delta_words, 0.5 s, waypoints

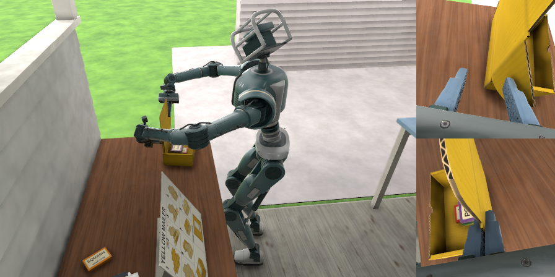R -230 864 1541, -4 70 -71, -100 1 7, 2. L -271 884 1297, 10 71 70, 99 -4 -10, 50. Base. Camera 1839, 0 56 83, 100 0 0

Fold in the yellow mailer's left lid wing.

R left 2 near 1 cw 1 close 2 L right 26 down 2 away 59 tipaway 0 open 1 B500500500
